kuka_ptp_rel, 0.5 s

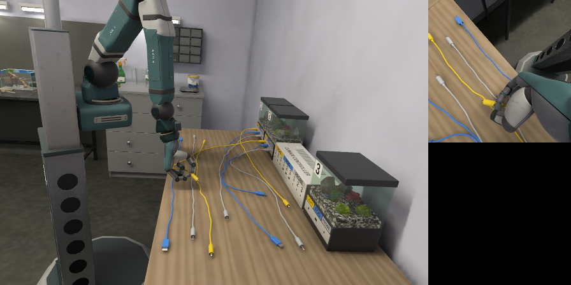R joints 63 33 143 -17 138, 251 -347 48, 68 -44 -58, -63 5 -78, 0, tips 18 36 108, 19 52 109, 6 45 63. Torso joints 659. Base. Camera -175 -1076 491, 53 77 -35, 84 -54 8

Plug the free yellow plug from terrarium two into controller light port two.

PTP_REL {A1 3.26, A2 2.64, A3 -10.89, A4 19.79, A5 21.15}
SET_thumb({thumb_x 2.1, thumb_y 6.1, thumb_z -6.0})
SET_index({index_x 2.1, index_y -4.9, index_z -6.0})
